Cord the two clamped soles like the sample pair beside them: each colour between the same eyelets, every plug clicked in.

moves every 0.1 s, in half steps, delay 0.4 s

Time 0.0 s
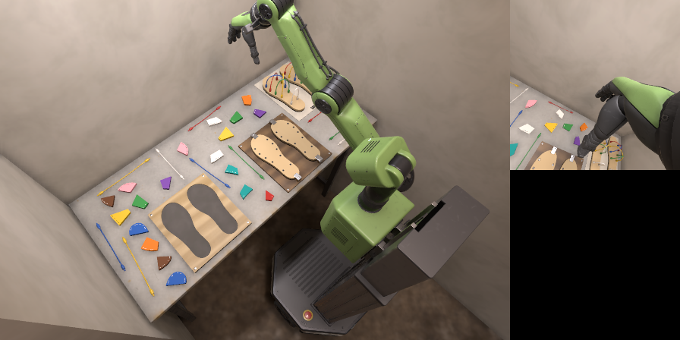C560 R498664444500600500436500577096t515488623i521606624m504606625r487607622e560668403

hold
B500500503
B500500511
B500500523
R496500498 B500500536
B500500546
R497500497 B500500555
B500500563
R499500497 B500500570
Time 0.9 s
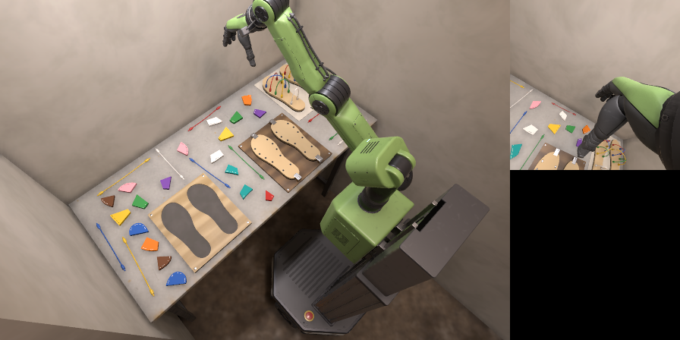C560 R491664438500600500431500573096t515488623i521606624m504606625r487607622e555668401

B500500575
B500500578
B500500580
B500500579
B500500578
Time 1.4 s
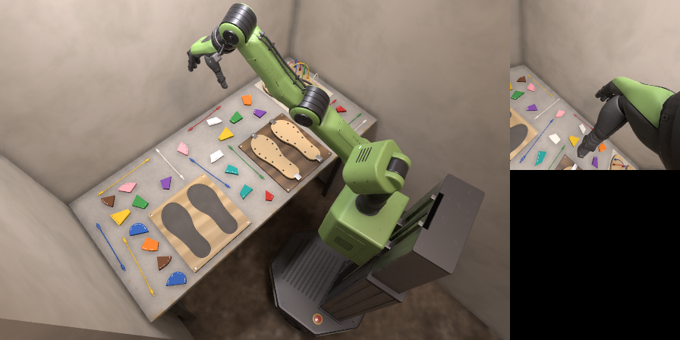C560 R468664410500600500416500554096t515488623i521606624m504606625r487607622e539668390

B500500574
B500500569
B500500561
B500500553
B500500543
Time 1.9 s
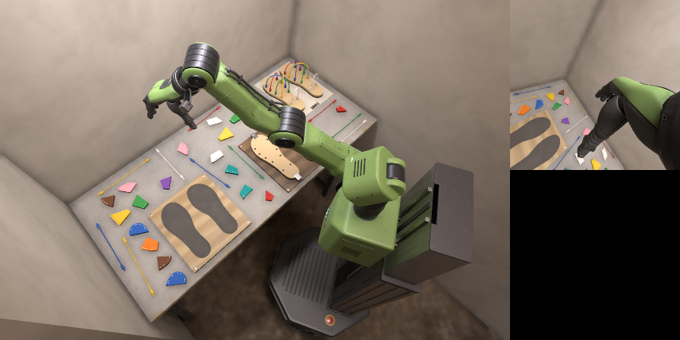C560 R450664371500600500404500528096t515488623i521606624m504606625r487607622e524668371

R501500503 B500500533
B500500522
B500500510
R500498504
hold
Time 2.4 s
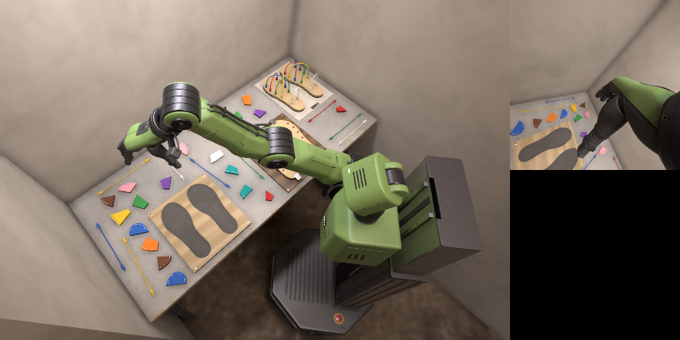C560 R445664344500600500400500510096t515488623i521606624m504606625r487607622e518668358

hold
hold
hold
R500498500
R500494500
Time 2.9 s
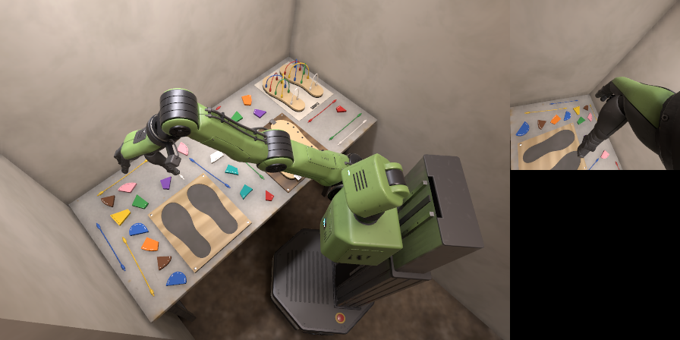C560 R445664342500600500400500508096t515488623i521606624m504606625r487607622e517667357

R500488500e500488500
R500480500e500480500
R500472500e500474500
R500466500e500466500
R500460500e503460499
R500454500e504452500
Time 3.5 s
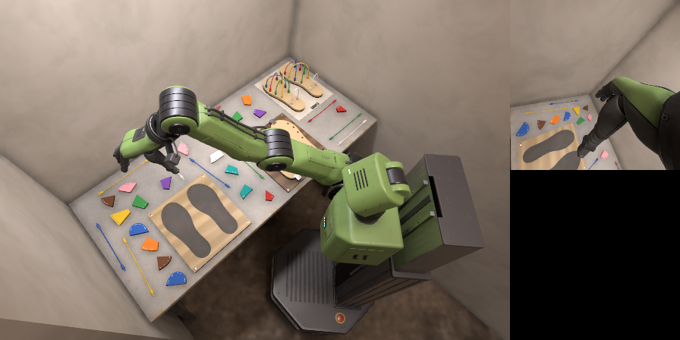C560 R445661342500600500400500508096t515488623i521606624m504606625r487607622e517665357

R498446499e507446499
R498444499e509446500
R501446498e507448499
R498450499e504452500
R496452498e500454500
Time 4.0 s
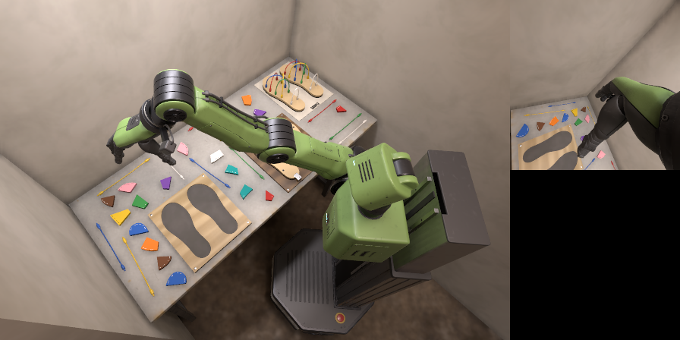C560 R445650342499600500400499508096t515488623i521606624m504606625r487607622e518654357

R498450499e502454501
R498452499e502454501
R498452499e500454500
R498452499e500454500
R498452499e502454501
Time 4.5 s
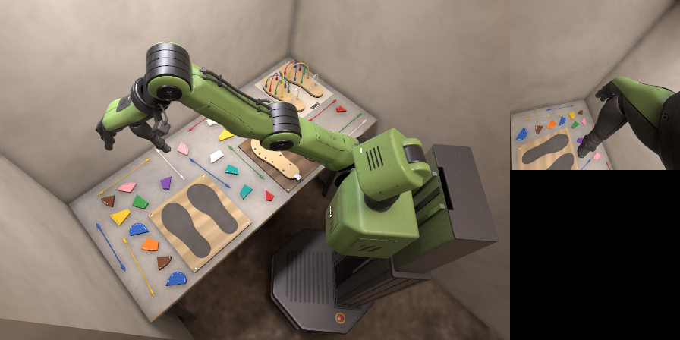C560 R445637342499600500400499508096t515488623i521606624m504606625r487607622e519640357

R498452499e502454501
R498450499e502454501
R498450499e503454499
R498452499e500454500
R498454499e500456500
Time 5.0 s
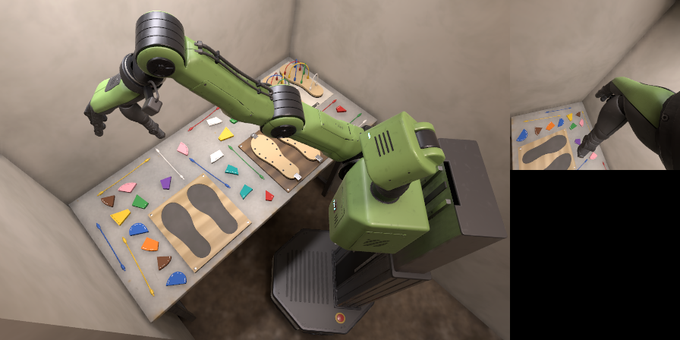C560 R445624342499600500400499508096t515488623i521606624m504606625r487607622e519628357

R498452499e500454500
R498450499e503454499
R498450499e503454499
R498452499e502454501
R498454499e500454500
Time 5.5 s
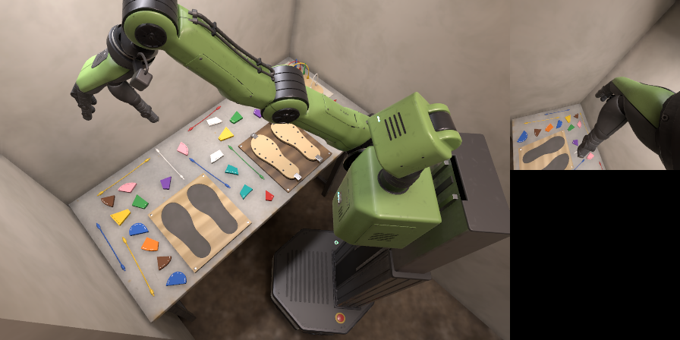C560 R445612342499600500400499508096t515488623i521606624m504606625r487607622e519615357

R498450499e502454501
R498452499e500454500
R498452499e502454501
R498452499e500454500
R498452499e500454500
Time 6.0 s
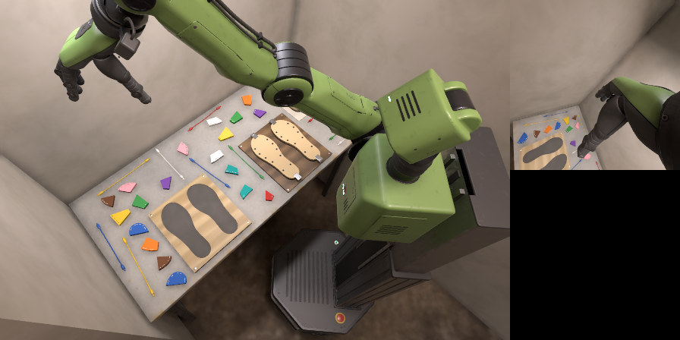C560 R445599342499600500400499508096t515488623i521606624m504606625r487607622e519603357

R498452499e500454500
R498452499e502454501
R498452499e502454501
R498454499e500456500
R498456499e496458500
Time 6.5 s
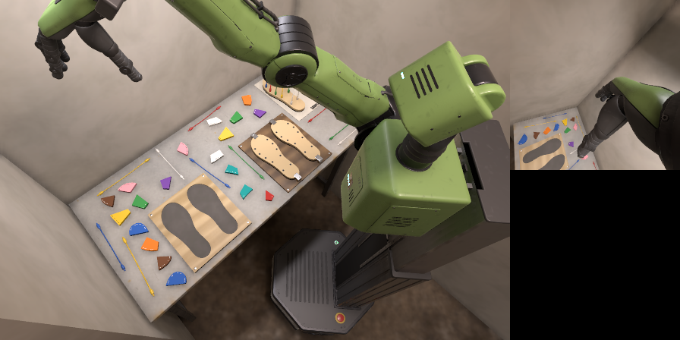C560 R445587342499600500400499508096t515488623i521606624m504606625r487607622e519591357

R498462499e491466500
R498472499e493474501
R500480500e498480499
R502488501e500488500
R502492501e500494500
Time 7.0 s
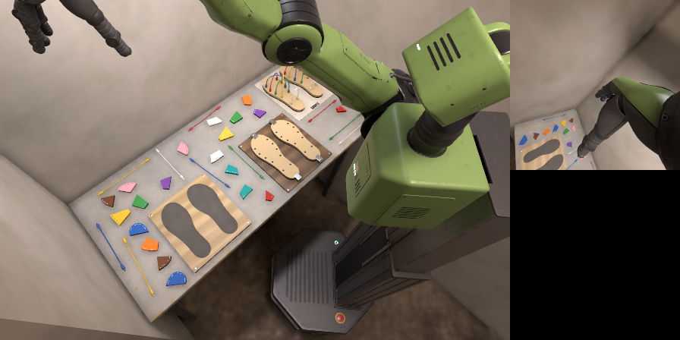C560 R445575342500600500400500508096t515488623i521606624m504606625r487607622e518579357

hold
hold
hold
R485514513496504500500t500507501i500493501m500492500r500493500
R470532530490508498500t500512501i500488501m500488500r500488500
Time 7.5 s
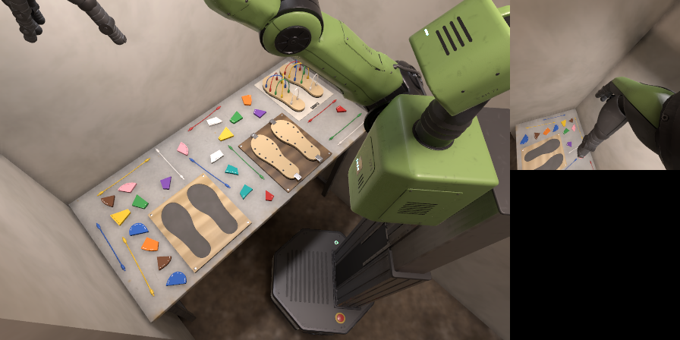C560 R445572342500600500400500508096t515488623i521606624m504606625r487607622e517576357

R453554549485512495500t500512501i500487501m500488500r500488500
R445570563482518496500t500512500i500489500m500488500r500488500
R447580568482520496500t500512500i500489500m500488500r500488500
R454582567482522496500t500513500i500489500m500488500r500488500
R462582564484524497500t500513500i500489500m500488500r500488500
R469582563486524498500t500511500i500489500m500488500r500488500
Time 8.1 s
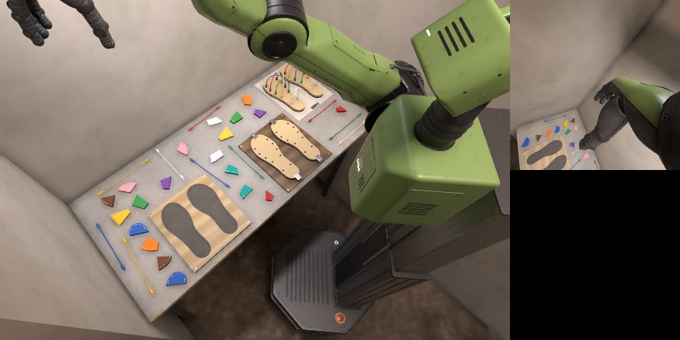C560 R438580349501600492401503515079t515500624i521593626m504594625r488595622e508587363

R472586564486526498500t500510500i500488500m500488500r500488500
R476588566486526498500t500509500i500487500m500488500r500488500
R481590564487528499500t500509500i500494500m500495500r500495500
R488592563487530499500t500503500i500495500m500495500r500495500
R494594561487530499500t500503500m500497500
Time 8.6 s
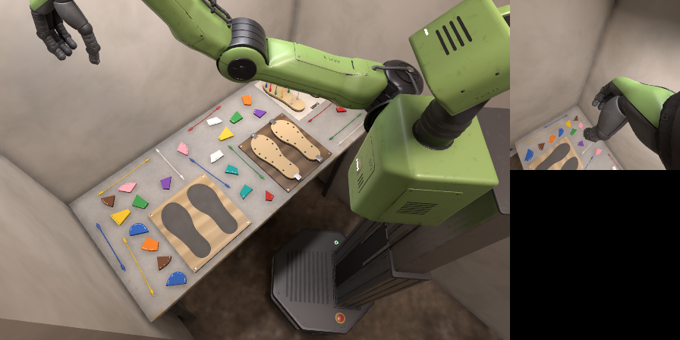C560 R427603365501597476407509534042t515518624i521576626m504575625r488576622e497611374

R498594561488532497500t500503499i500496499m500498499
R503594561490532498500t501517495i500490497m500495498
R507594561490534498500t500504499i500497499m500498499
R514594560490534498500t501511497i500494498m500496499
R518594557492534498500t499492502i500505501m500502501
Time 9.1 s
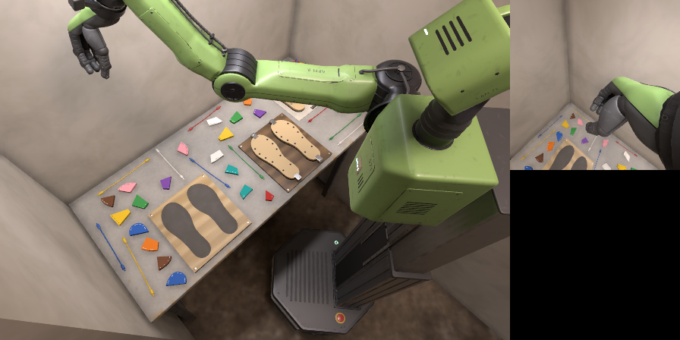C560 R423627382494593465419516557024t515526625i521565626m504565625r488566622e495635383

R522594557491536500500t500494502
R525594556493538501500i500506502
R530594554494536499500t500497501
R535594554494536499500
R539592553494538499500
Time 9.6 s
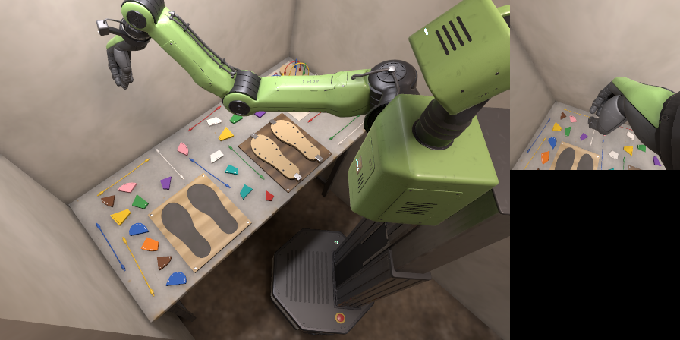C560 R425652397483590460441523577012t515535623i521560624m504563624r488565622e501658392

R543590551494538499500
R546588548496538500500
R550588549497538501500
R554586549497538501500
R558584547497538501500
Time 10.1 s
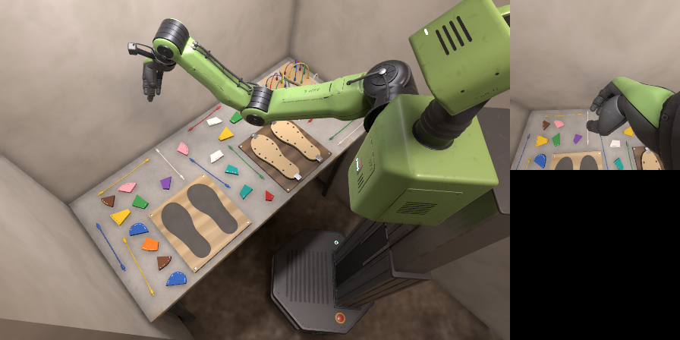C560 R434677411469587463471529591020t515530624i521565626m504564625r488565622e514678400

R563580545497538501500
R566578544500538500500
R568576543500536500500
R570574544501536503500
R575572543504536502500
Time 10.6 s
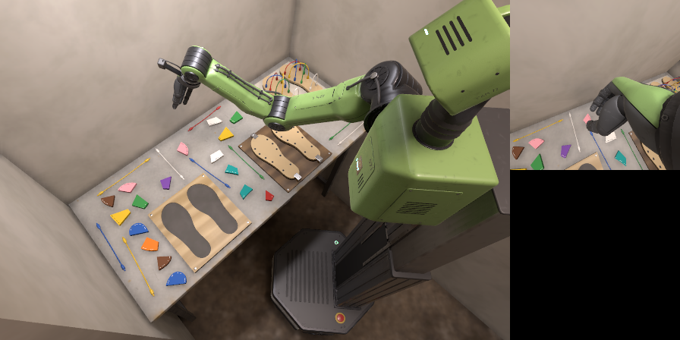C560 R447700424456586473504531595020t515530624i521565626m504564625r488565622e531693407

R578568541504534502500
R579564539504534502500
R580560537504534502500
R572548531504528502500
R557536524504520500500
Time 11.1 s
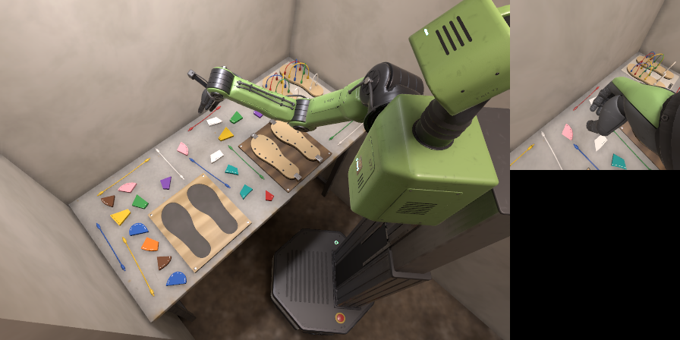C560 R466720436449585490534531589020t515530624i521565626m504564625r488565622e552701414

R539524516503514499500
R523514508502508501500
R511506505502504501500
hold
R500500500
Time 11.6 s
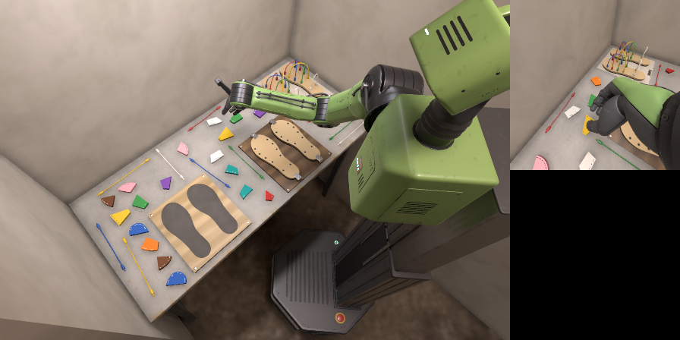C560 R484733445447584506555529579020t515530624i521565626m504564625r488565622e568703418

hold
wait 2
B500500505
B500500517
B500500530
B500500532
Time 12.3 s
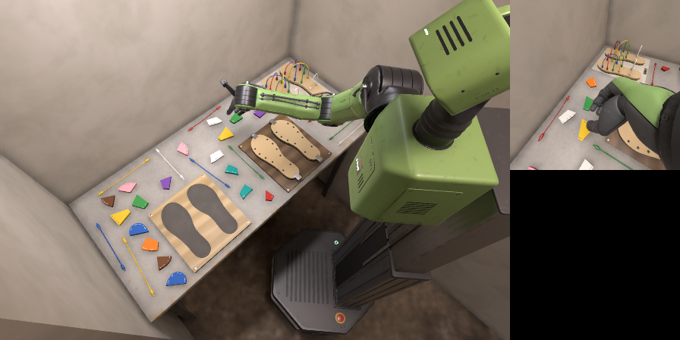C560 R486735446447584508557528577020t515530624i521565626m504564625r488565622e569703419

B500500521
B506500506
B520500499
B535500498
B544500499
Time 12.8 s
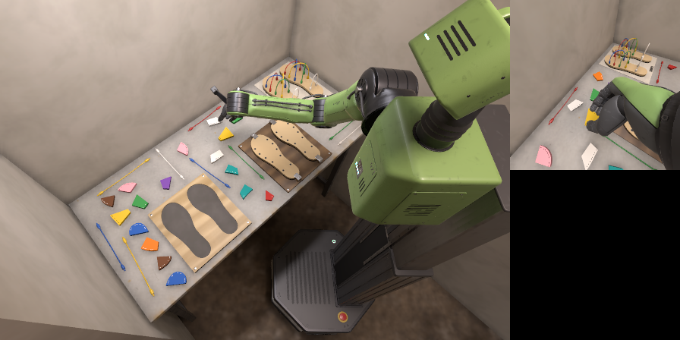C560 R476735437446584504550528582020t515530624i521565626m504564625r488565622e562703416

B542500500
B530500500
B512500501
B501500510
B498500525
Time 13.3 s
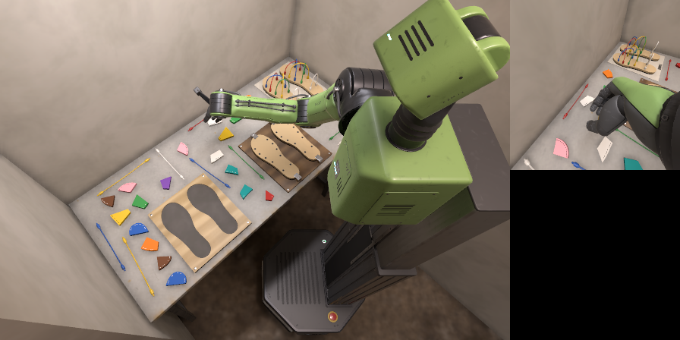C560 R459735437446584504550528582020t515530624i521565626m504564625r488565622e545703416

B499500543
R488504497 B500500557
B500500567
R499498497500500500500 B500500570
R505496498 B500500569
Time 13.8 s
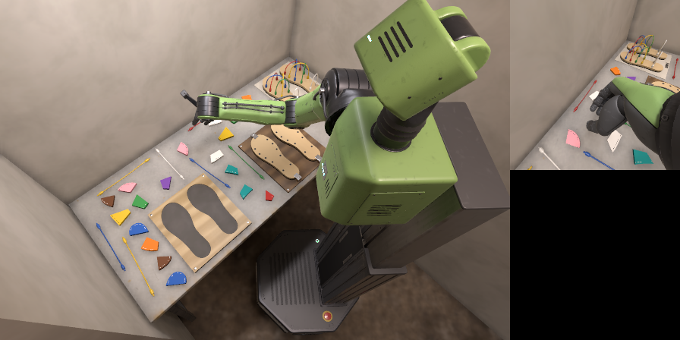C560 R451734429446584500545529585020t515530624i521565626m504564625r488565622e536703414

B500500562
B500500553
B500500539
B500500522
R504498502
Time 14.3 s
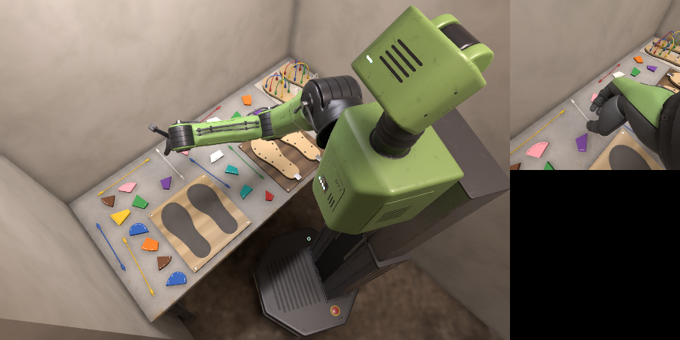C560 R429734395448584487522529593020t515530624i521565626m504564625r488565622e517703402

R503500503
hold
hold
hold
R501498498
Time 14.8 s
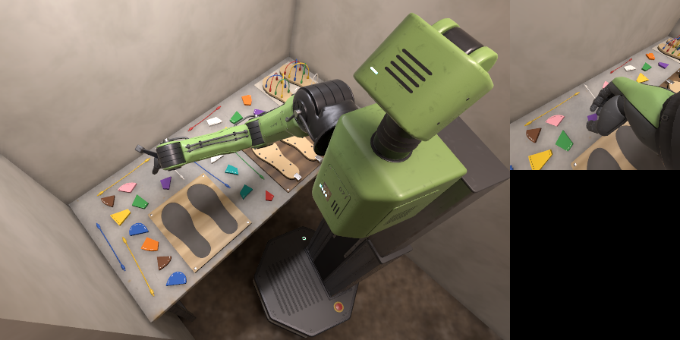C560 R425735384449584483515528595020t515530624i521565626m504564625r488565622e511703398

hold
hold
hold
hold
Rt500496501i500505501m500497499r500499500
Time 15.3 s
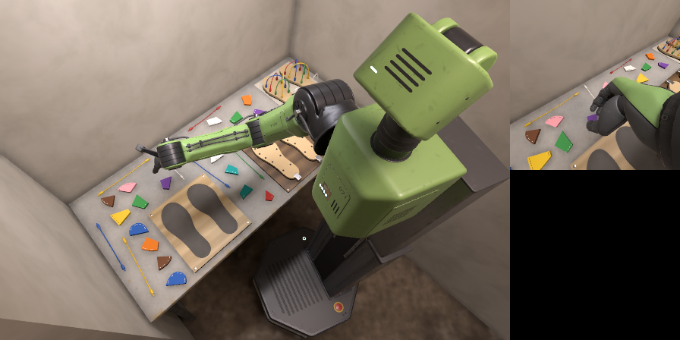C560 R425735385449584483515528595020t515530624i521565626m504564625r488565622e511703398

Rt499485503i498518503m501486488r501491495
Rt500470502i496532501m501481471r502477477
Rt500465498i495534497m502483458r502474455
Rt501473496i496523495m501492466r502484455
Rr501497471
Rt500494498m500499494r500502487
Rm500501495r500502494
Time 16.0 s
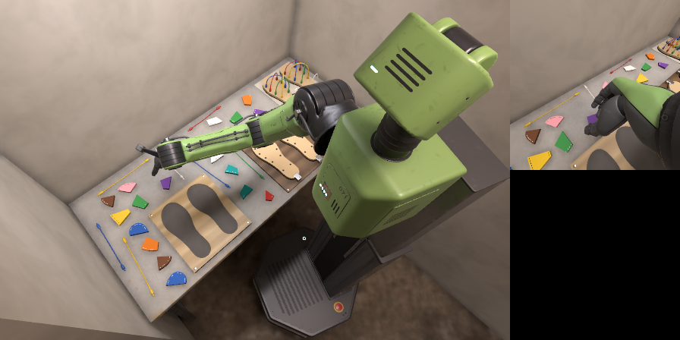C560 R425735385449584483515528595045t515508627i518589628m505547604r488548608e511703398

hold
hold
hold
hold
hold
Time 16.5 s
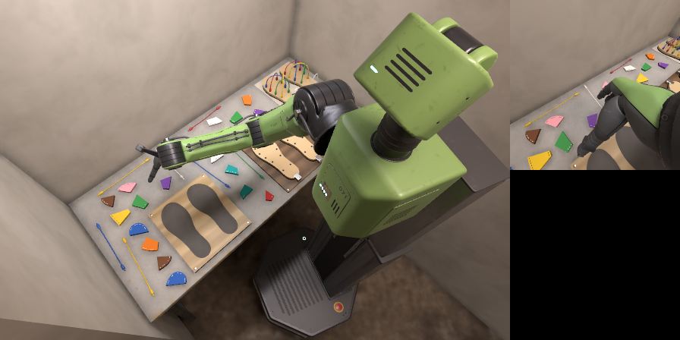C560 R425735384449584483515528595071t515488623i515605624m506543576r490540567e511703398

hold
R501510507502502496500t500513502i500486502
R500520513502506492500t500516500i499482497
R501528516501508489500t500516497i500484495
R502530519501510487500t500511491i500487485
R505534522502510486500t501512484i501489486
R506538525502512486500t501510486i501489489
R507540528503512484500t501512491i502490496
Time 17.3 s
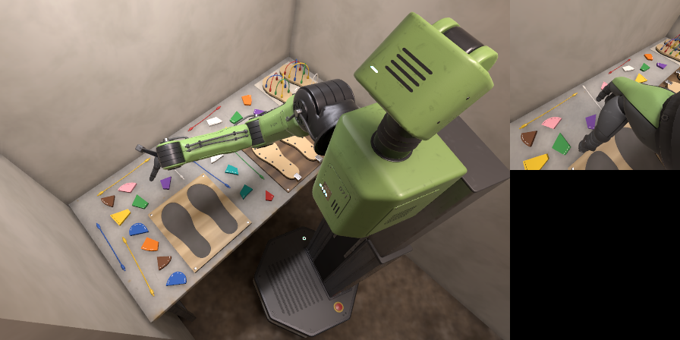C560 R425738386451586485519527594051t515501624i515589623m506544574r490540566e510703397

R509540528503512484500t501511496i502490499
R510538527503512484500t501510499i501495500
R512536527503514484500t501509499i500495500
R512534527503514484500t500497500i500499500
R513532528503512484500t499497499i500496498m500500498r500500498
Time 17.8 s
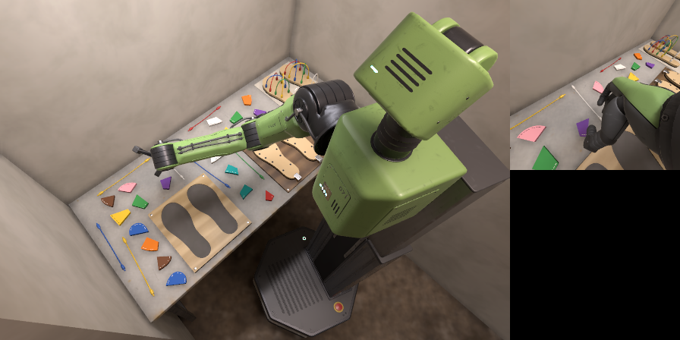C560 R427748393462592491532522592024t516519607i517572608m506544574r490540566e507703394

R514530531503512484500t500499500i500498500m501500500r500500501
R516530532504512482500m500500501r500500501
R517528530501512483500t501504500m500500501r500500501
R519528531503512484500t500501500
R521526530503512484500t500502499i501497499m500500499r500500499
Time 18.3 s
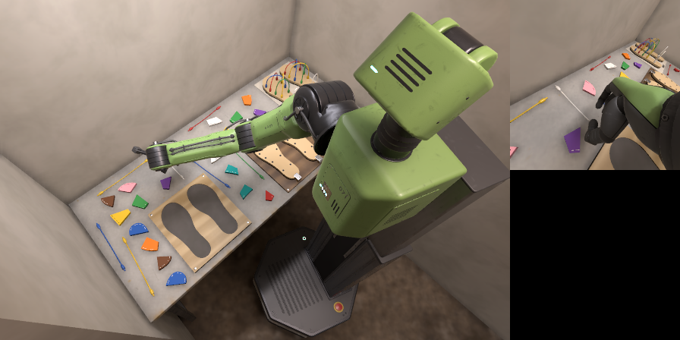C560 R430758401476597497545514588016t517523606i518566607m506544573r490540565e502701391

R524522529502512486500t500503500i500499500m500500501r500500499
R524520524502510486500t500502500i500498500m500500499
R523518522501508487500i499501501m500500501r500500501
R517512515502506492500i500501500r500500501
R513508510501506494500
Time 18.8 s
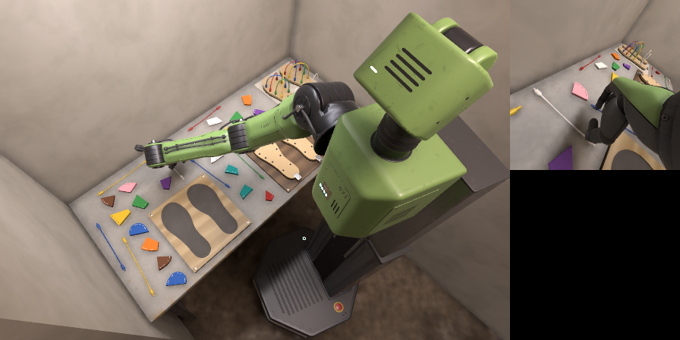C560 R436765409491600501556504583011t517527606i518564607m506544574r490540566e497699390

R510506507500504496500
R506504505500502496500
R505504503
R504502502
hold
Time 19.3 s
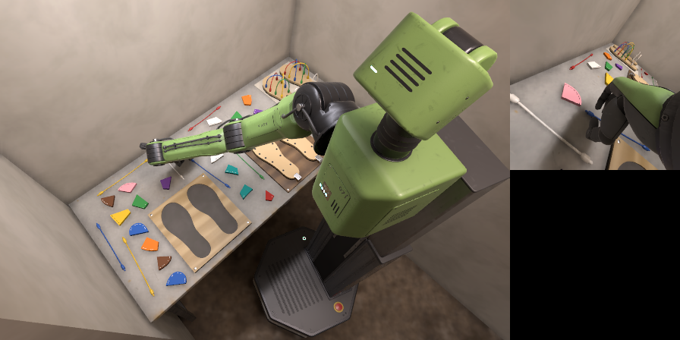C560 R441769413501600502562498578010t517529606i518565608m506543575r490540566e494697389

hold
hold
R509510504
R515520509
R515528509
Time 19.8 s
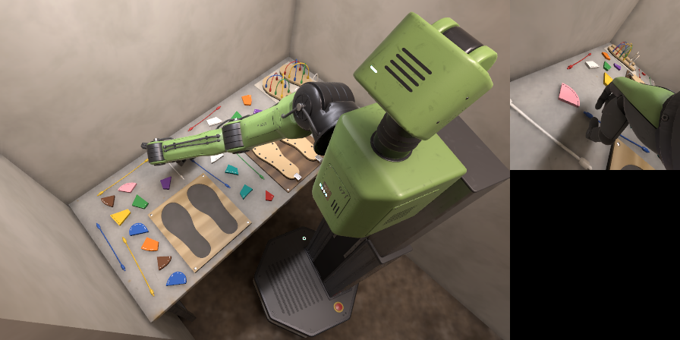C560 R442770414502600502562497578010t517529606i518565608m506543575r490540566e494697389

R511530505
R505526503497498501500
R502518501
R500510500
hold
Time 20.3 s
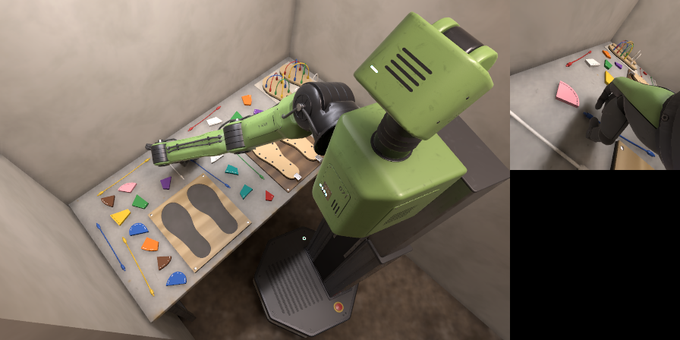C560 R445775416502600502562497578010t517529606i518565608m506543575r490540566e495698388

hold
R500500500
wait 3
R500502500500500500500
hold
hold
R501502498
hold
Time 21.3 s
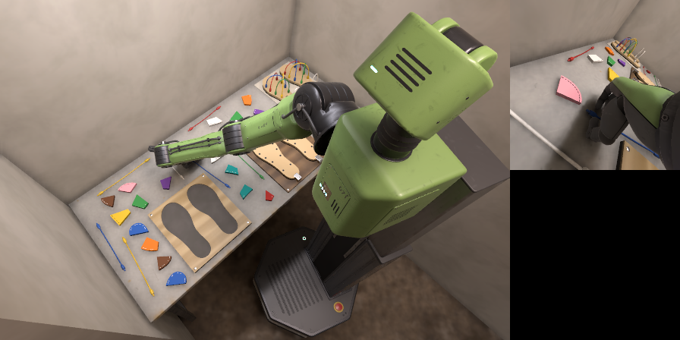C560 R445778416502600501562498579010t517529606i518565608m506543575r490540566e495698388

Rt500505500i500495500
hold
hold
Ri500495500
Rt500501500i500495500
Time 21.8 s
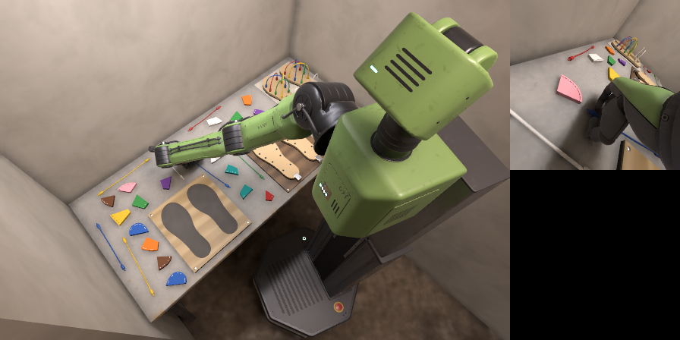C560 R445779416502600501562498579009t517530606i518564608m506543575r490540566e495698388

Rt500501500i501495500
Rt500503500i501495500
Rt500503500i501495500
Rt500500499i500499499
R500502500t500502498i500497497m500500498r500500498
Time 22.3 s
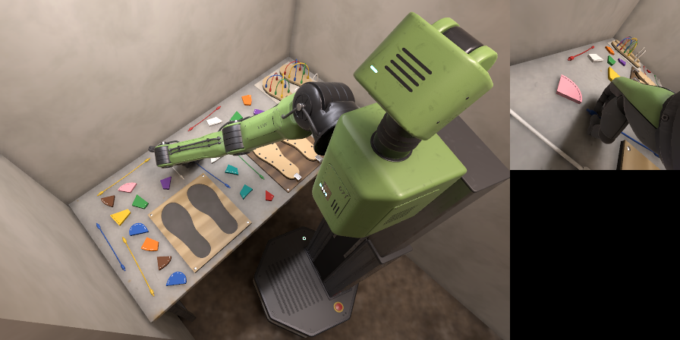C560 R445779416502600501562498579000t517534606i519556608m506543575r490540566e495698388

Rt501503498m500500497r500500497
Rt501505498i501496498m500500497
Rm500500497r500500497
R502502501m500500497r500500497
Rm500500497
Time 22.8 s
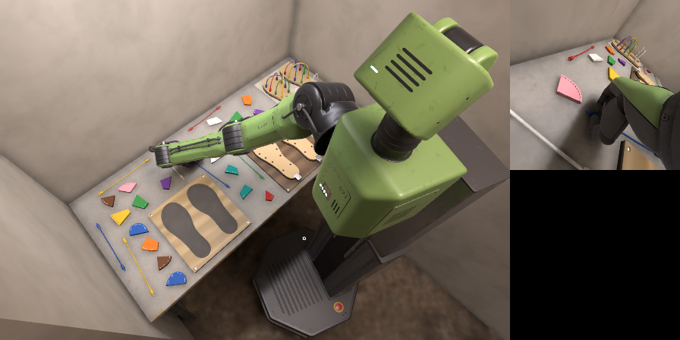C560 R445779416502600501562498579000t517534606i519555608m506544573r490540565e494698387

Rm500500497r500500497
hold
Rm500500497r500501498
hold
hold
Rm500501498r500501499
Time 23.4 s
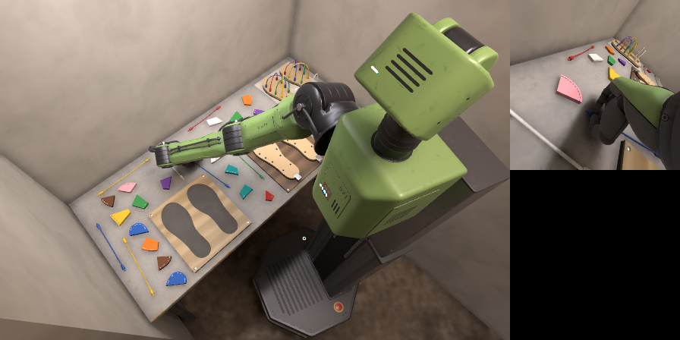C560 R445779416501600501562498579000t518535606i519555608m506544568r490540559e494698388

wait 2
R500496500
R500486500501500498500
R500466500503502493500
R500450500501504487500
R499440497498508479500
R502436496494512471500
R503436493489512466500
